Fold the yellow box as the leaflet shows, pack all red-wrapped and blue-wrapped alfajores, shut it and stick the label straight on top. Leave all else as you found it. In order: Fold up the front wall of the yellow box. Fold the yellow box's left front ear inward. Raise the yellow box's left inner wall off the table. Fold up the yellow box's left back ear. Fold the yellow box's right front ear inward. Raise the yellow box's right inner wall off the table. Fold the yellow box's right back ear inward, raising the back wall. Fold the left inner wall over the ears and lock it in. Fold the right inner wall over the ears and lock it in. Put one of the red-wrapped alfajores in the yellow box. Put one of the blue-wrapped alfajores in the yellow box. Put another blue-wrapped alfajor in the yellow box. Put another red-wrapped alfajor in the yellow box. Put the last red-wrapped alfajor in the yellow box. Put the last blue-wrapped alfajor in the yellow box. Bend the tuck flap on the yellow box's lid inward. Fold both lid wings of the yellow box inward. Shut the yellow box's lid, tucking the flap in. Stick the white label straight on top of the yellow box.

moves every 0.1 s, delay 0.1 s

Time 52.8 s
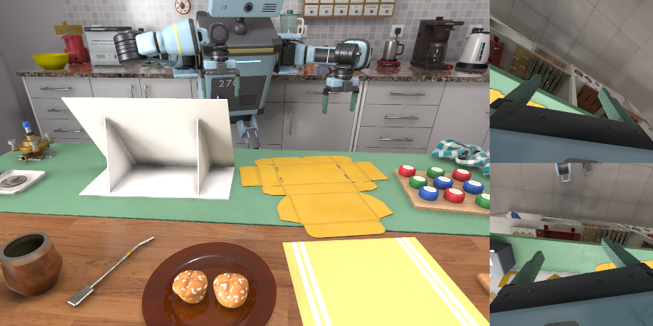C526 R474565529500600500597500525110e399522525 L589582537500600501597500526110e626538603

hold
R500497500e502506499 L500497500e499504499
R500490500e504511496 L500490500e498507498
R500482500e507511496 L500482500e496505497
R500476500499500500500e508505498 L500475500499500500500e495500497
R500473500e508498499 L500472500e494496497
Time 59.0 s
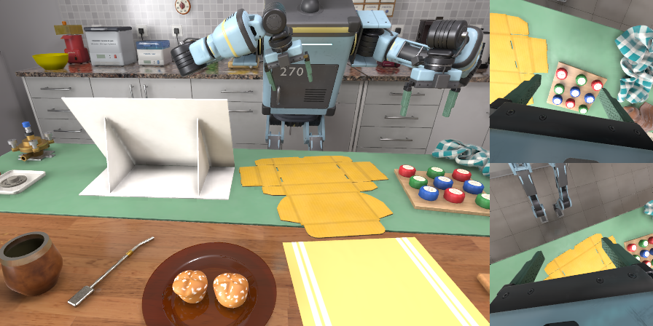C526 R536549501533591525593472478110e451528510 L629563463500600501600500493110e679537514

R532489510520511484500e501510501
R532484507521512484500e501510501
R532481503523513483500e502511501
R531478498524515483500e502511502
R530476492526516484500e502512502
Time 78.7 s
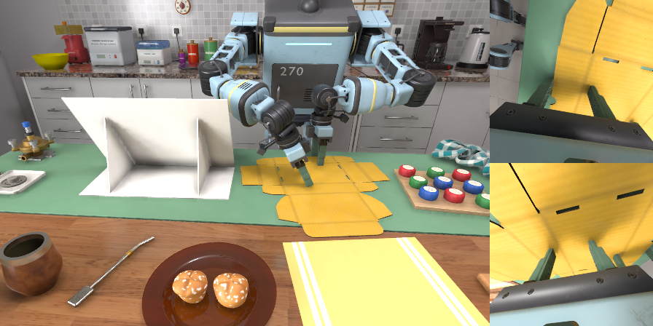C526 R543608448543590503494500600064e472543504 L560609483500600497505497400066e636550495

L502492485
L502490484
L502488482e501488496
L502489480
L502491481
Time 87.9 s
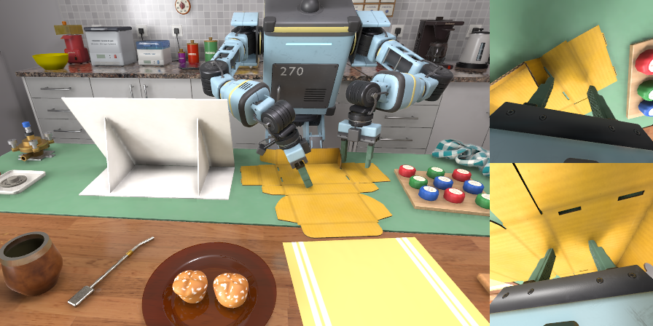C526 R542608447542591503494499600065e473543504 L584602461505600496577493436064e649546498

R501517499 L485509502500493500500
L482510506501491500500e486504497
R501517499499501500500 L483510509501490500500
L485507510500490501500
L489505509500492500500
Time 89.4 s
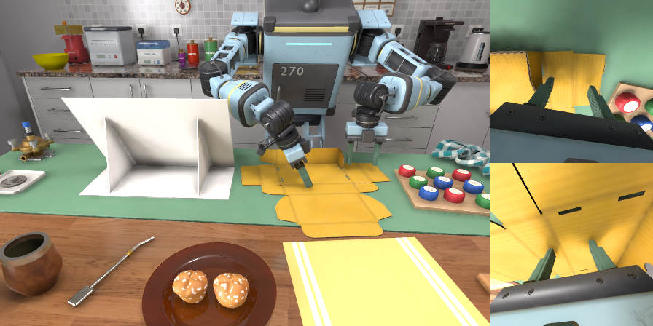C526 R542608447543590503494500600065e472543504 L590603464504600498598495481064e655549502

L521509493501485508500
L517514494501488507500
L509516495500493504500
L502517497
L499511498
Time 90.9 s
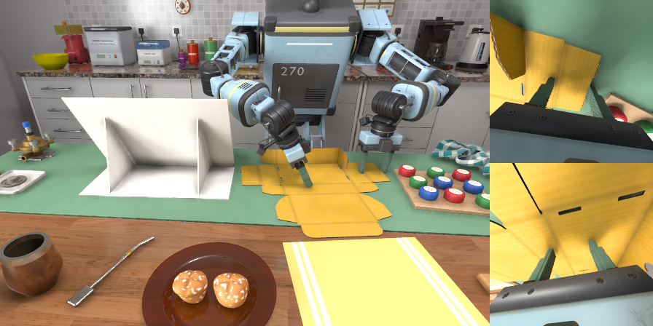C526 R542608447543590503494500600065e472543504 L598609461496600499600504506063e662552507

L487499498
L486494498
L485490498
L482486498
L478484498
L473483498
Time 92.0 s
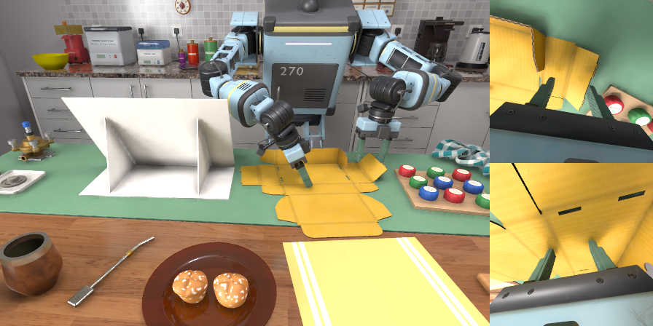C526 R542608447543590503494500600065e472543504 L596599461494600499600506505062e661548504

L513527499
L502520498
L492510497
L487501497
L485489497500500501500
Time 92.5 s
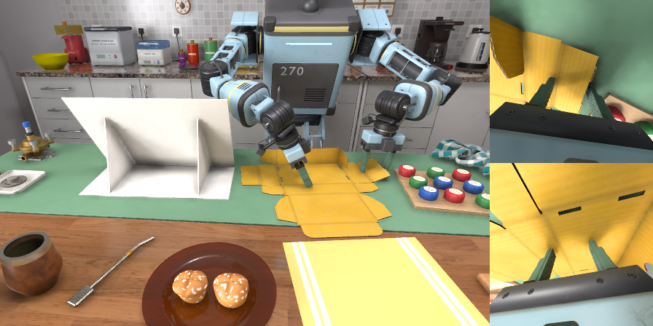C526 R542608447543590503494500600065e472543504 L598609461493600499600507505062e664552508

R501517500 L486475497500500502500
L481468497500500505500
L478468497500500507500e495489491
L473471497500501507500
L469474496499500508500
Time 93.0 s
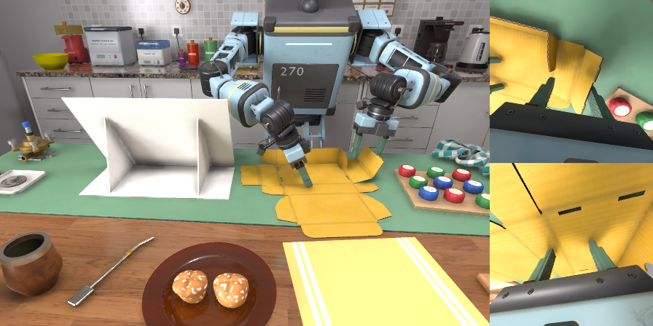C526 R542608447543590503494500600065e472543504 L589595461486599499599514505062e660549504

L464479496499500511500
L460485496499500515500
L455494495499500519500
L455500495499500520500
L472503496500500513500
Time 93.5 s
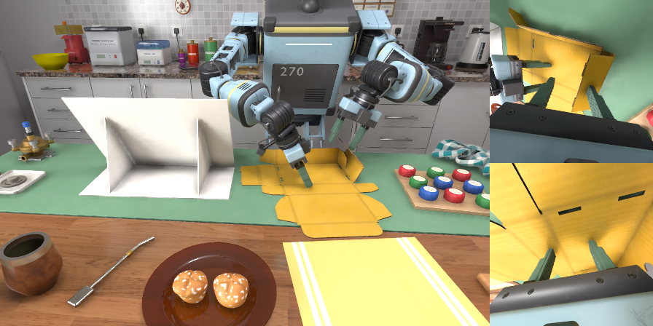C526 R542608447543590503494500600065e472543504 L570585460464593497593536505062e653550501

L493503498500500504500
L514502499501500495500e506492499
L528501500501500488500
L531504497501500487500
L528510494501500490500
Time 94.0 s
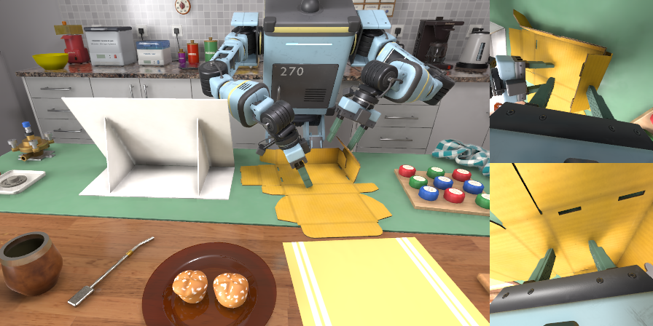C526 R542608447543590503494500600065e472543504 L570585460465593497593536505062e653550501

L531514486501500489500
L534516477501500487500
L526514466501500488500
L516514458501500489500
L509520462501500491500
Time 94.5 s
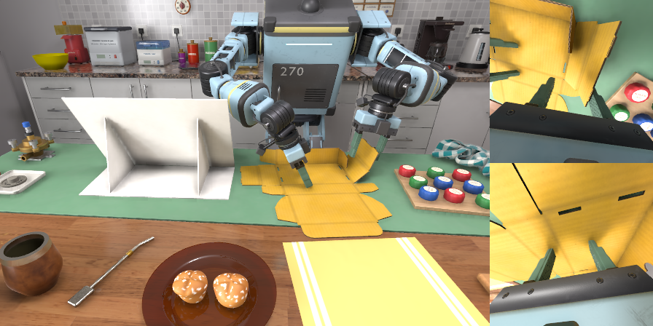C526 R542608447543590503494500600065e472543504 L585592448485599499599515505062e653546499

L507527471500500493500
L504533483
L501535493500500499500e491509501
L499530498
L498519498
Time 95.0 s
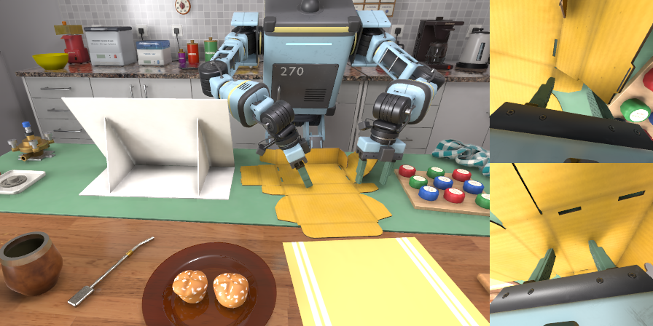C526 R542608447543590503494500600065e472543504 L588607438494600500600506505062e642547496

L498511498
L499507498
hold
hold
L494506497
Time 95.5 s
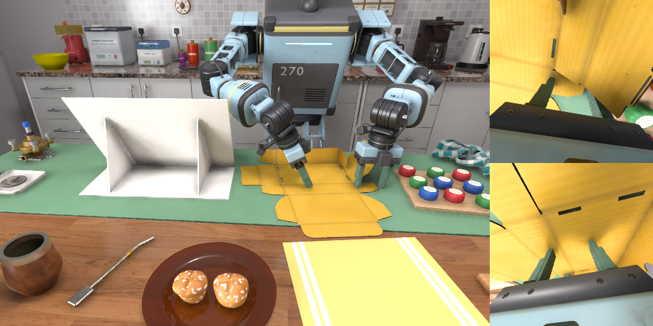C526 R542608447543590503494500600065e472543504 L587609438495600499600505505062e640548496

L489505496
L485505496
L486504497
L488504498
hold
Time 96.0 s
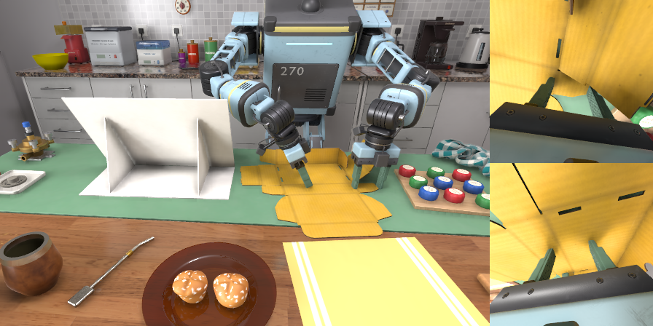C526 R542608447543590503494500600065e472543504 L586609438496600500600504506062e637548495

L489501498
L488498498
L487493498
L486488498
L483485498
L480484498
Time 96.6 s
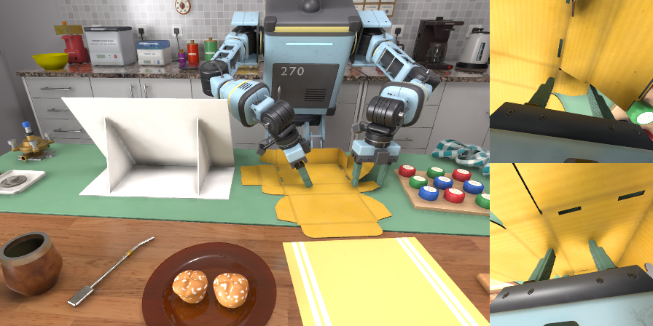C526 R542608447543590503494500600065e472543504 L585607438497600500600503506063e637547495

L478485497
L480489498
L495499499
L512511500
L516523499
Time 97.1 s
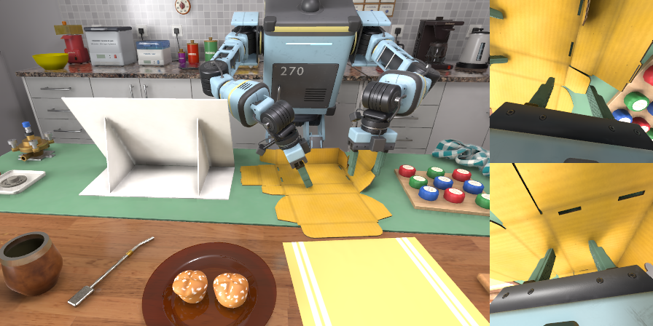C526 R542608447543590503494500600065e472543504 L582598438496600499600504505062e636544494

L511527498e509510505
L502522499e501506502
L495509498
L490492497
L487481498
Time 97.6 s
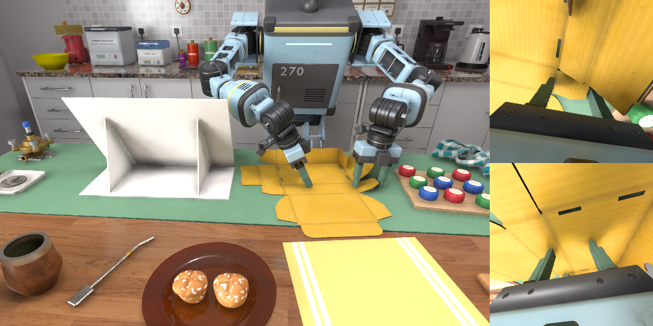C526 R542608447543590503494500600065e472543504 L586608438494600499600506505062e639548496

L481478498
L475482497
L471488497
L469494497500500503500
L470500496500500510500
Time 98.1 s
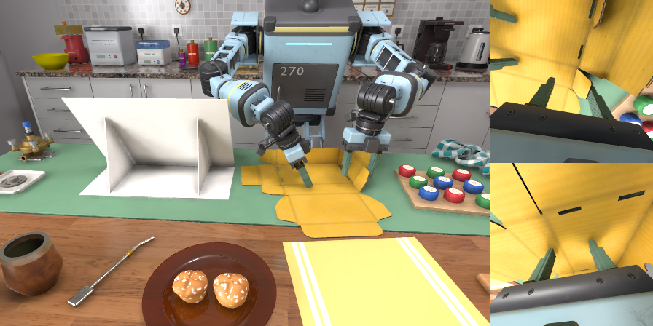C526 R542608447543590503494500600065e472543504 L575598437494600499600506505062e631544493

L472505496499500517500
L476514496499500518500
L481519497499500515500
L489515497499500509500
L498505498500500502500
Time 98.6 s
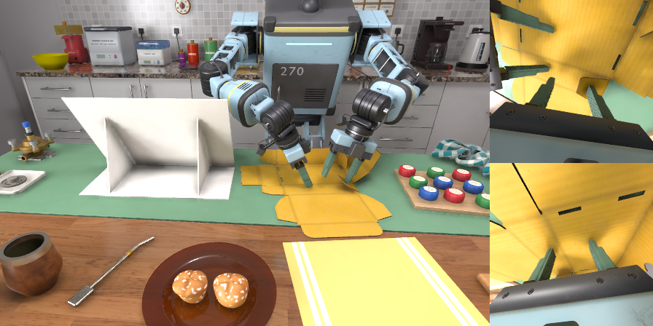C526 R542608447543590503494500600065e472543504 L562601436471596498596529505062e628550495

L509492499501500493500
L517484500501500487500e502480492
L519490499501499488500
L520501499501500492500
L524509500501500492500
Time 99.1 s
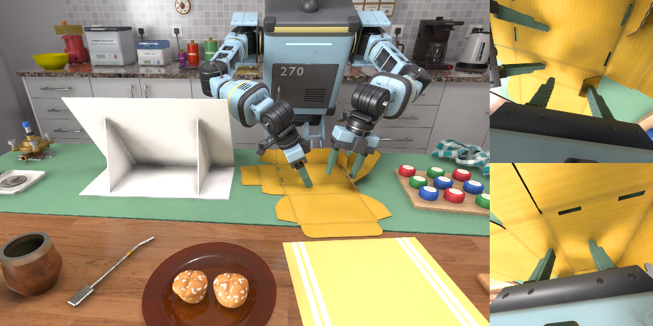C526 R542608447543590503494500600065e472543504 L565598437480598498598520505062e629546493

L529511500501500490500
L525510501501500491500
L519507500501500494500
L510505499501500497500
hold
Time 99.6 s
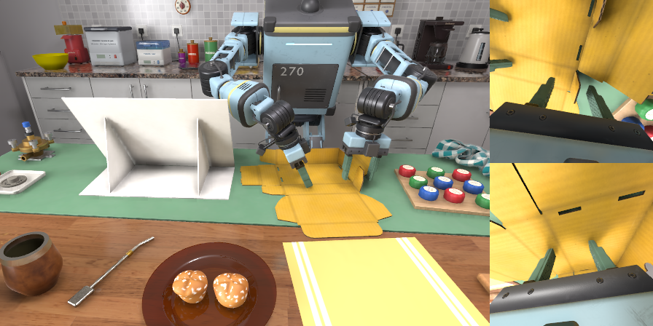C526 R542608447543590503494500600065e472543504 L578602438495600499600505505062e634546494

hold
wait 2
L500501499
hold
L500501499
hold
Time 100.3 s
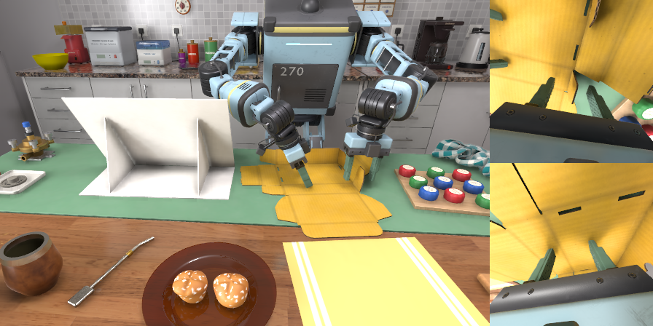C526 R542608447543590503494500600065e472543504 L579602438495600499600505505062e634546494

hold
R501512500 L500502499500500500497
R501506500 L500502498500500500496
R501496500 L500501498500500500497
R501487502
R500479508499502500500e486487501 L500500501500500500497
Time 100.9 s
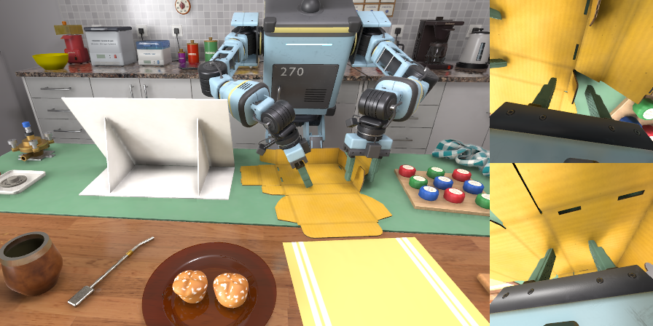C526 R542608447542591503495499600064e472543504 L579603437495600499600505505056e634546494

R499478515499504500500e480485503 L500500502
R499480520500504500500 L503501506500502500497
R499482522500504500500 L506501511500503500500
R499482522501504500500 L508501514500504499497
R499483521501503500500 L508501516500505500500
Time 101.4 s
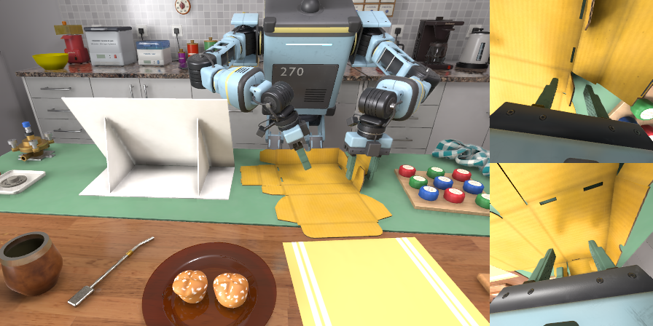C526 R542597455542591499501501600064e462536506 L580602440495600499600505503050e637546495

R499487517500503499500 L508501515501505500497
R499491511 L507501513501504500500
R500495505 L503501508500503500497
R500499502501500500500
L500501500500500500497
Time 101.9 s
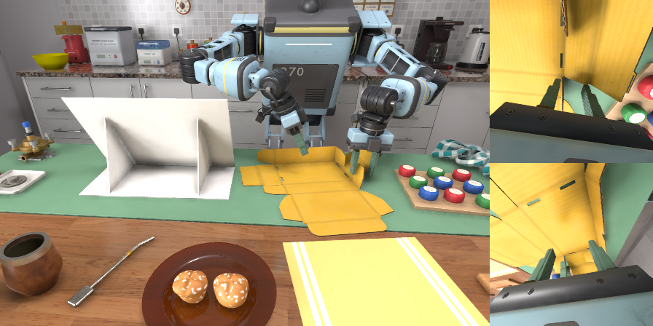C526 R542590463543590497505501600064e456533508 L584602447496600500600504495041e645548497

hold
L500500500500500500497
hold
L500500501500500500497
L500499502
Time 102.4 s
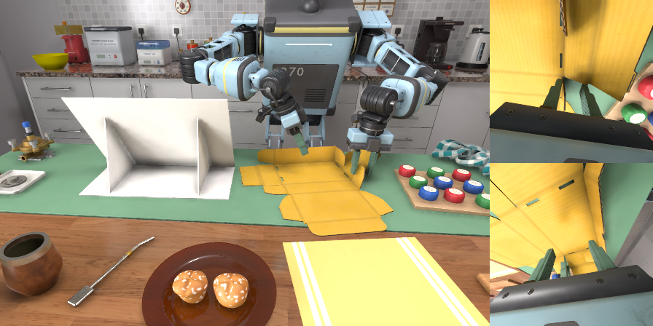C526 R542590463543590497506500600064e456533508 L584602447496600500600504495035e645548497

L501499501501500500497
hold
L500500500500500500497
hold
L500501500500500500497
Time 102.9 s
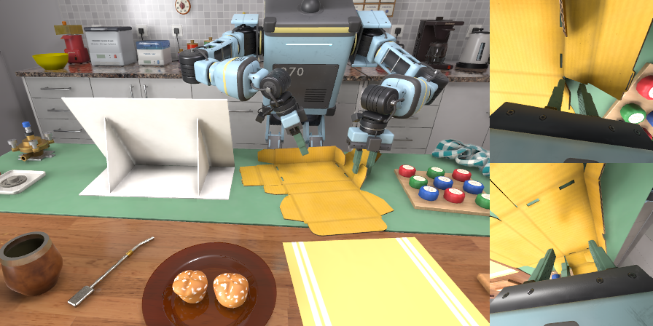C526 R542590463543590497506500600064e456533508 L584602447495600500600505495026e645548497

hold
L500501500500500500497
hold
L500500500500500500497
hold
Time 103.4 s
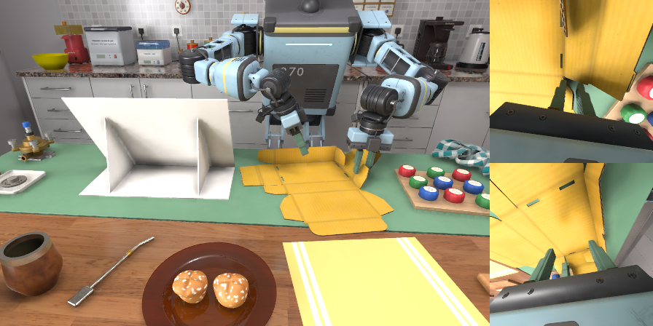C526 R542590463543590497506500600064e456533508 L584602447495600500600505495020e645548497

L500500500500499500513
L500500498500498503500
L499501496500496506500
L498501495499494509500e508502504
L497501494499494510500
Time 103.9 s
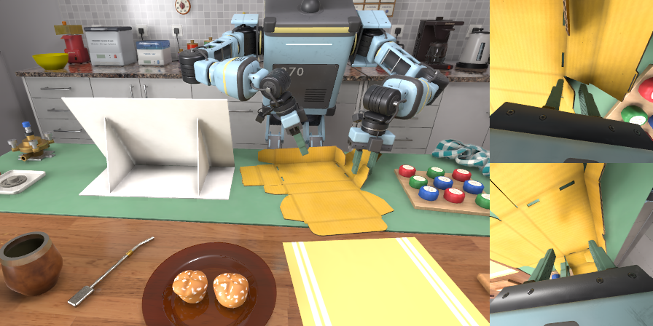C526 R542590463543590497506500600064e456533508 L584602447492600500600508497030e646549498

L497501494499493511500
L498502494500493511500
L499500494500495509500
L499500496500497506500
L499500498499498503500
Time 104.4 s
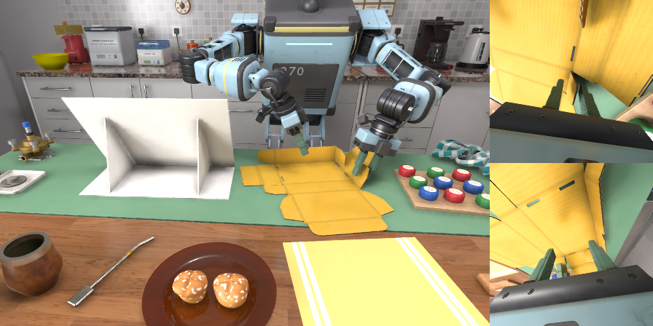C526 R542590463543590497506500600064e456533508 L582603443473596497596528510030e650552501

hold
hold
L500500500500500500497
hold
L500500500500500500497
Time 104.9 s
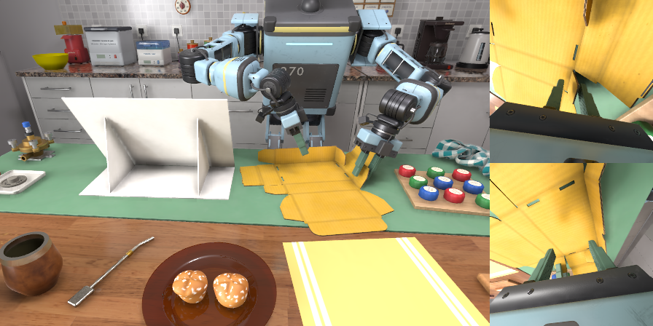C526 R542590463543590497506500600064e456533508 L582603443470595496595530511029e651552501

hold
L500500500500500500497
hold
L500500500500500500497
hold
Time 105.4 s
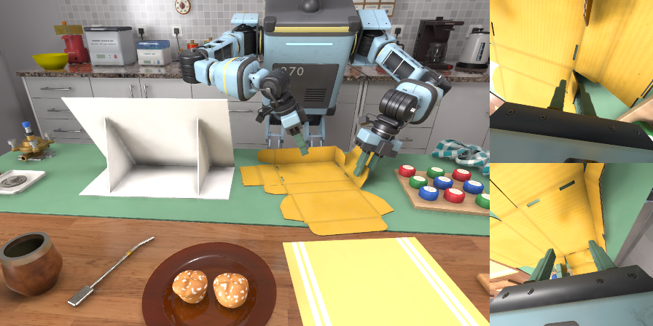C526 R542590463543590497506500600064e456533508 L582603443470595496595530511021e651552501

L500501500500500500497
hold
L500500500500500500497
hold
L500500500500500500497
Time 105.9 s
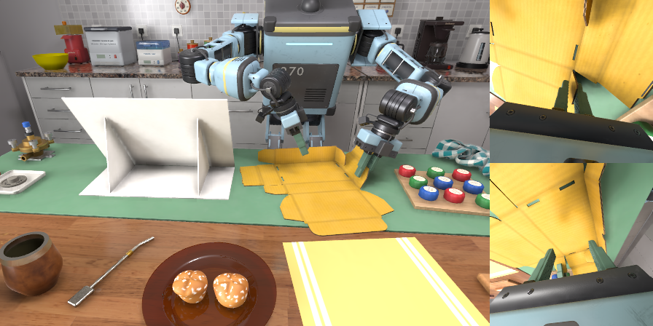C526 R542590463543590497506500600064e456533508 L582603443470595496595530511012e651552501

hold
L500500500500500500497
hold
hold
hold
R503505499 L502501502500502500500
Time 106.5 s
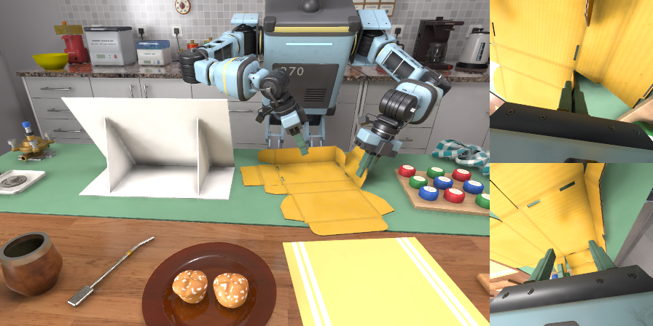C526 R542590463543590497506500600064e456533508 L582603443470595496595530511002e651552501

R505511497 L504501504500505499500
R508518496 L504501506500506499500
R510523494 L504501507501506500500
R511525494 L504501507501506500500
R510524494e514509496 L504501506500506499500
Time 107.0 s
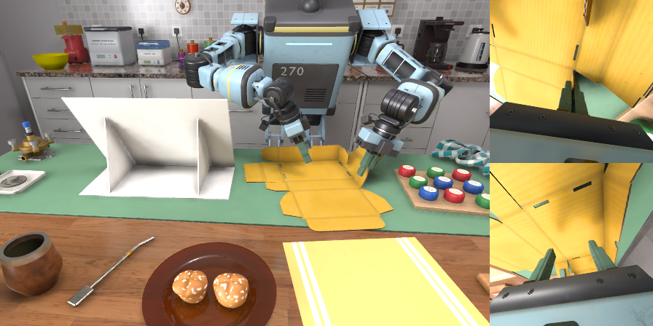C526 R545597461543590498505500600064e460537507 L583603445470595498595530504002e653552502

R508519496 L504501506500506499500
R506513497 L504501506501506500500
R503507498 L503501504501504500500
hold
R500500500
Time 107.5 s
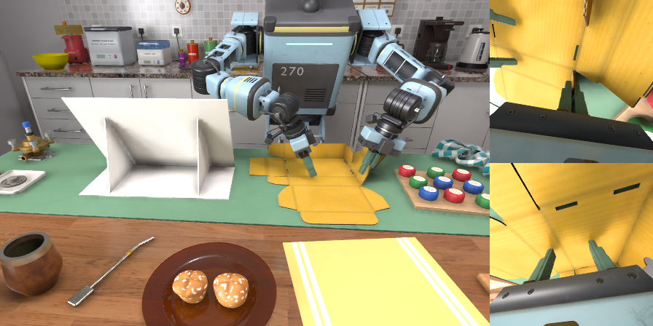C526 R549606459543590498505500600064e466541506 L585603447469595501595531496002e655552503

hold
R500501500 L500501501500501499540
R501505499 L500501501500501499540
R501510498 L499500500500500499540
R501513497500499500500 L494496499500500497540
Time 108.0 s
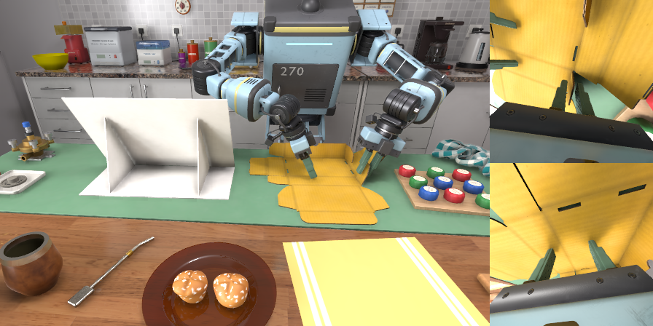C526 R549607459543590497505500600064e466542506 L585603448470595501595530495017e655552503

R500515497 L489494499500500493532
R500516497499499501500 L483493499500499489500
L480492497500499487500
L482492497500499489500
L487494497500499491500
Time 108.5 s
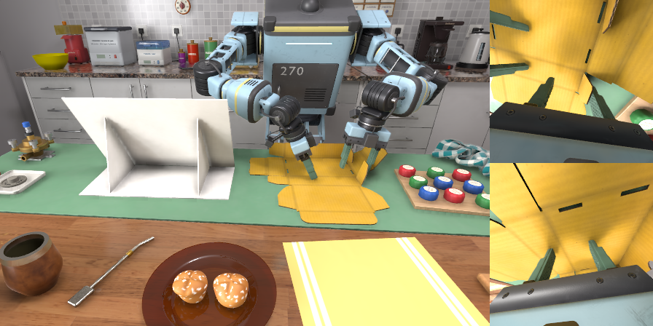C526 R549608458543590498504500600065e467543506 L577599448487599500599513496064e645549498

L493497498
R500516497
hold
hold
L500501497
L498501497500500501500
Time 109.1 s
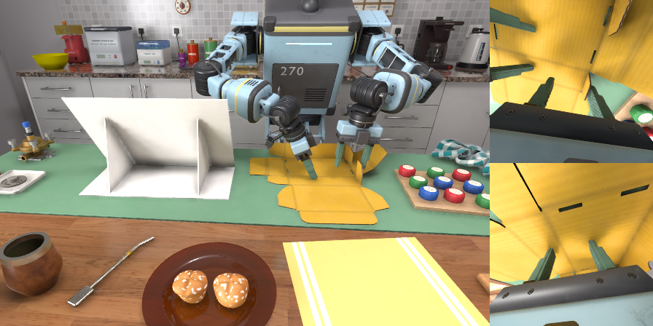C526 R549608458543590498504500600065e467543506 L575597448493600500600507497064e639547495

L488503498500500509500
L478506498501501516500e505510505
L477515498501501518500
R499514497 L480520498501500515500
R496505499 L489516498500500509500
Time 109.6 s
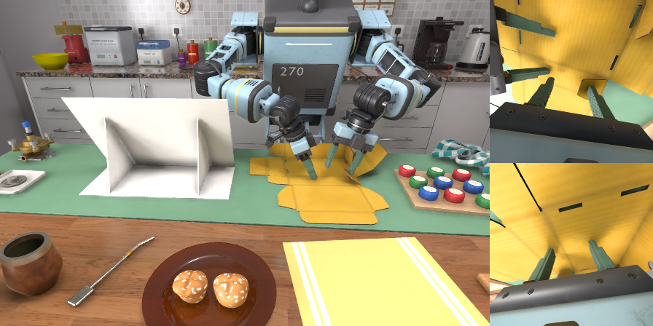C526 R549608458543590498504500600065e467543506 L566601448471596501596529496064e640551497

R491493501 L498504498500500502500
R484474504e481483503 L509489499500500493500
R481457510499500501500e475474505 L516479501499500487500
R478461519500503504500e474474507 L515480506497499488500
R477472526501507508500 L510486512495499492500
